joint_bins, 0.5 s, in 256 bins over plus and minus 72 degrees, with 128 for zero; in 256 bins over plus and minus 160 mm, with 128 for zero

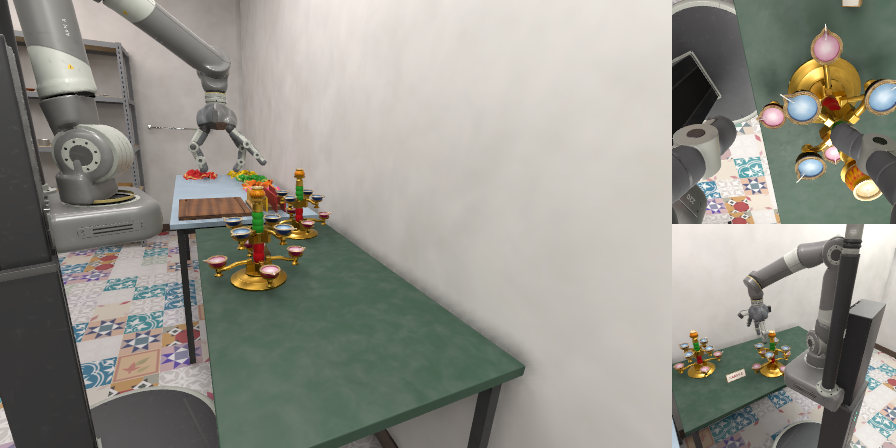R joints 28 -15 40 130 -15 75 14, 369 77 333, -2 -8 -100, 89 -45 2, 70, tips 0 -48 176, 30 125 157, 0 45 178, -30 124 157. Torso joints 733. Base. Camera -24 -896 455, 64 71 -28, 75 -66 5

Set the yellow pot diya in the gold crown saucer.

100 125 126 132 138 123 151 117 128 128 128 128 128 128 128 128 128 128 128 128 128 128 128 128
